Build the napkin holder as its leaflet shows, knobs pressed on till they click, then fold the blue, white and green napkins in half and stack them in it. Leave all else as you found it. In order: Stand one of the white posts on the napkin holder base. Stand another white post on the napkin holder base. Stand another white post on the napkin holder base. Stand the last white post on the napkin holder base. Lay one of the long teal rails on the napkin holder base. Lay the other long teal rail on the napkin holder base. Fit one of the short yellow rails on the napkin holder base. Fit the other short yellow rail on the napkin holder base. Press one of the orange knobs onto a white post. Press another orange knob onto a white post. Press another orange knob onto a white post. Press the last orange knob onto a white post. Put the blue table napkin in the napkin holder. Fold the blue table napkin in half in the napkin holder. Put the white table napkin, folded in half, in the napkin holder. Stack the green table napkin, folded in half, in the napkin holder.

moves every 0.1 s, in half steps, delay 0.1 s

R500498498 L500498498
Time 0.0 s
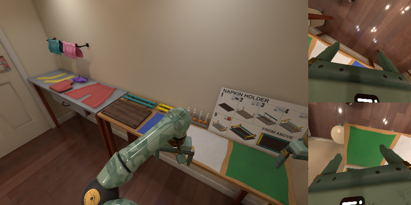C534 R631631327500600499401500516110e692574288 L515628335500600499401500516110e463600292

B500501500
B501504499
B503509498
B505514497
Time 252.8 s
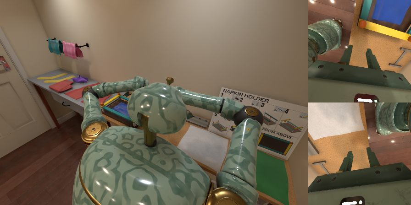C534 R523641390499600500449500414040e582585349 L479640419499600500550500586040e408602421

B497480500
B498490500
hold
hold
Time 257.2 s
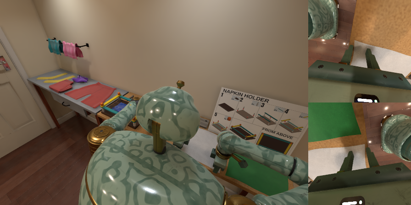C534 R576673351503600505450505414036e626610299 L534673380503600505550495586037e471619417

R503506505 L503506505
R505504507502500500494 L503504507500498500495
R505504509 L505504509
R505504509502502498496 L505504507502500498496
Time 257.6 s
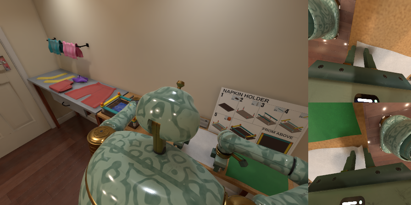C534 R576673352502600503450503413024e626610299 L535673380501600503550497586024e472619417

R505504509 L503504507
R505504507 L503504507
hold
R503504507
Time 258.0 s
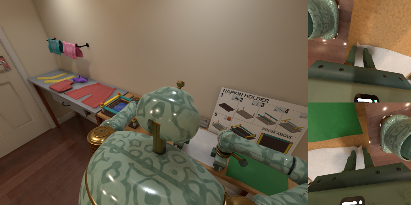C534 R577673353502600503450504414020e625610299 L535673381501600503550496586021e472619417

hold
hold
R503504507502500498495 L501504504502498498495
R505504507502500498490 L503504507502500498490
R503504507502500500500 L503504507
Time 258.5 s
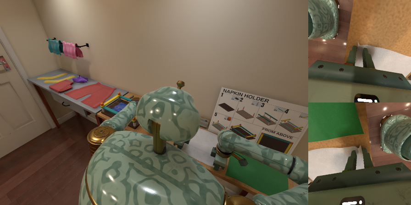C534 R577673353502600503450504414019e625610300 L535673381502600504550496586019e472619417

R503504505502500500497 L503504507500500500497
R505504505 L503504507
R505504505502500498496 L501504506502500500497
R505504505 L503504507
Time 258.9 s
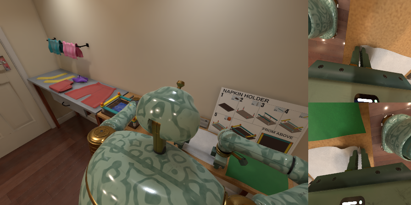C534 R577673354502600504450505413010e625610300 L536673382502600504550495586006e471619417

R503504505500502500495 L503504507
R503504505
R503504505500500498500 L501504504502498500500
hold
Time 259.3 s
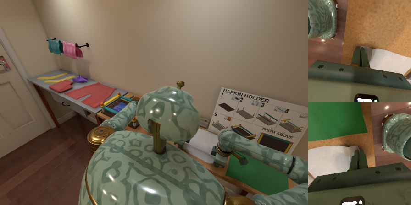C534 R578673355503600505449505414002e625610300 L536673383502600505550495586002e472619417

hold
hold
R504492503 L501490504
R503476505502500500500 L501476506502500498500
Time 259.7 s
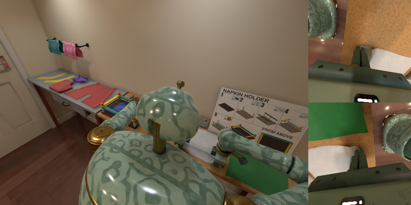C534 R578673355503600505450506414002e625610300 L536673383502600505550494586002e472619417

R505456507502500498500 L503458509
R509446510502500498500 L504446511502500498500
R513444516502500498500 L509442518504500499500
R517446521503500496500 L512446524504500499500
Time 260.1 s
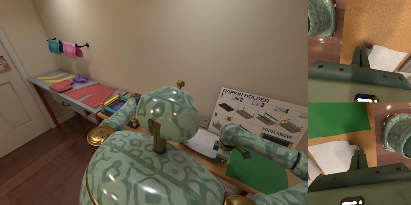C534 R580663358504600507450508414002e625605299 L538663386504600507550492586002e472612418

R516446523503500496500 L512446524504500499500e500470500
R514446525505500497500 L510444524504500499500
R514444523505500497500 L512444524504500499500
R517444521505500497500 L512444524507500497500
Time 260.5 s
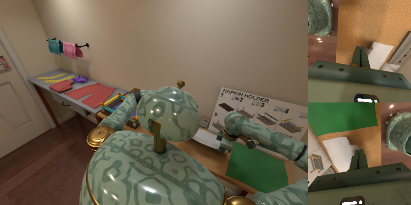C534 R583653362505599510450511414002e624599300 L540652391505599509550489586002e472604418

R516444523505500497500 L512444522507500497500
R514444523505500495500 L511444522505500497500
R513444518505500495500 L509444520507500497500
R510442514505500497500 L507444517
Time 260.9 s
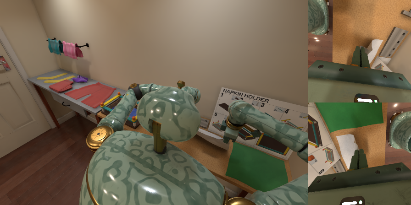C534 R586639368508599514451516414002e623592301 L544638396508599513549485586002e472596417

R508438512505502497500 L506440515506500499500
R506438511505502495500 L504436515507500497500e500464490
R502438511505500495500 L500436512507500497500e498464489
R500438510505500495500 L498438512507500497500e496464489
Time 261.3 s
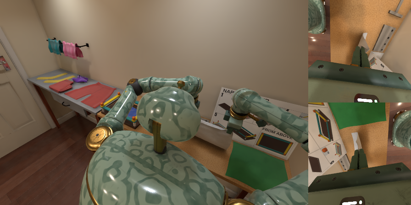C534 R588625371510598517451520415002e621585302 L545625400510598517549480585002e472588414

R496442510505500495500 L494444509507500497500
R492446509505500497500 L490448511507500497500
R484452511505500497500 L479452515
R473458516505500497500 L469456517504500499500
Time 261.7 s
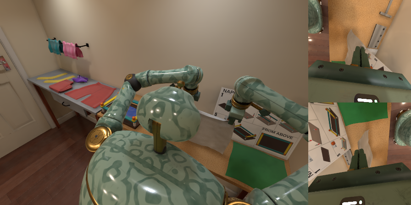C534 R586613374512597521451524416002e617578303 L544613402512597521549476584002e470580412

R460460522505500497500 L458460523504500499500
R453462527 L451462528504498499500
R449466528503500496500 L446468532504498499500
R448472530 L446474532504500499500
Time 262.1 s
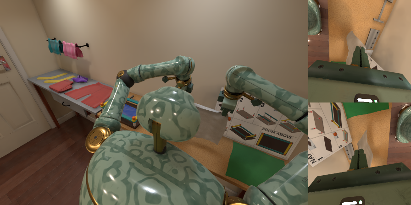C534 R577604379514596523452527417002e611571308 L535604407514596524548472583002e461575412

R448478530504502499500e465482539 L446478530
R451484528 L449482528
R453486527502500498500 L451484528502498500500e457506505
R451486528 L449486528
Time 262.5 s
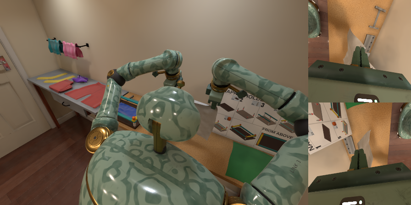C534 R566600386515596525452529417002e603566317 L524599414515596525548471583002e450574414

R448488530 L448488530502500500500
R448490530502500498500 L448488530
R448492530 L446490530e447494491
R448494530 L447492528e449498491
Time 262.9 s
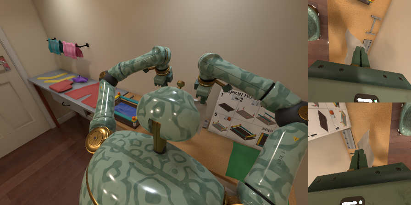C534 R555597393515595526452530418002e594562324 L512597421516595526548470583002e440576414

R458496523 L456494523502500500500
R471498517 L471498517
R487500508 L486500510
R496500501
